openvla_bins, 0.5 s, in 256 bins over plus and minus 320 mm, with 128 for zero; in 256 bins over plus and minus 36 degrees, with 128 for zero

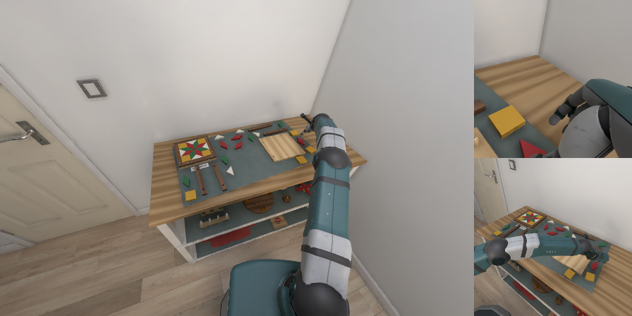R 425 -160 994, -29 39 88, 77 -45 45, 29, tips 15 16 124, 15 77 125, 6 43 74. Base. Camera 680, 0 -71 -71

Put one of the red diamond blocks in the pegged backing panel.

128 139 139 128 128 128 77 128 128 128 128 128 128 128 128 128 128 128 128
